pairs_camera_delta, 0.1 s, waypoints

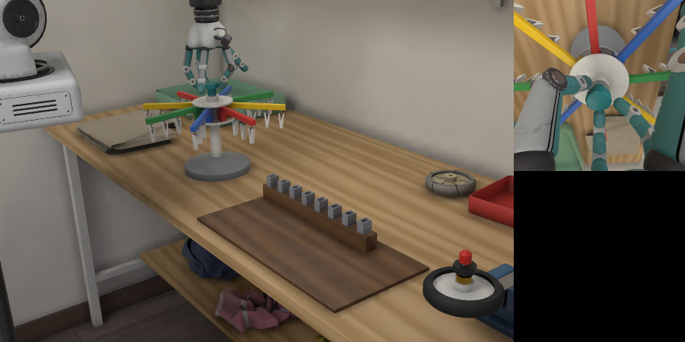R -111 -214 1611, 4 93 37, -91 -12 40, 42, tips 0 -29 146, 113 -37 129, 17 23 147, -17 23 146, -113 -37 129. Base. Camera 1387, -5 -93 -36

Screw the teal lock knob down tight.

position x=+0 y=+0 z=+0 rotation rx=-0.8 ry=-13.7 rz=-5.4 grip=-1 thumb thumb_x=+0 thumb_y=+1 thumb_z=+0 index index_x=+0 index_y=+0 index_z=+1 middle middle_x=+0 middle_y=+0 middle_z=-1 ring ring_x=+0 ring_y=+0 ring_z=+0 little little_x=+0 little_y=+0 little_z=+0 | base forward=+0 left=-1 turn_left=+0.0
